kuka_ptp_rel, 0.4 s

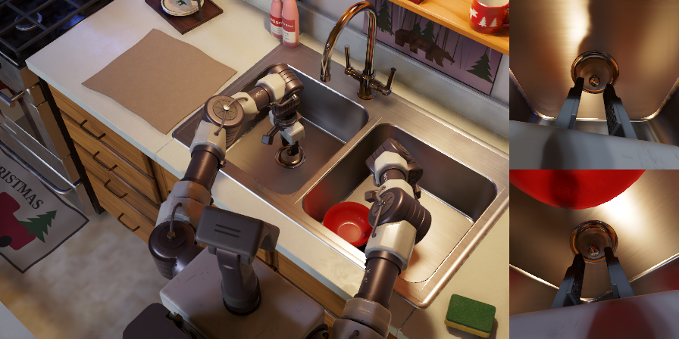R joints 97 -15 -138 44 -57 34 -172, 636 9 34, 7 -5 -100, 50 87 -1, 34. L joints 92 34 -112 46 -71 16 90, 637 393 34, 8 -2 -100, 26 96 0, 34. Torso joints 618. Camera -293 -439 1547, 42 45 -79, 67 -74 -7

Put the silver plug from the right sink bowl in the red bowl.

R: PTP_REL {A1 -2.34, A2 -0.50, A3 -1.17, A4 -1.60, A5 1.47, A6 -0.65, A7 0.27}
L: PTP_REL {A1 -2.14, A2 -0.49, A3 -0.04, A4 -1.21, A5 1.87, A6 -0.12, A7 -0.12}
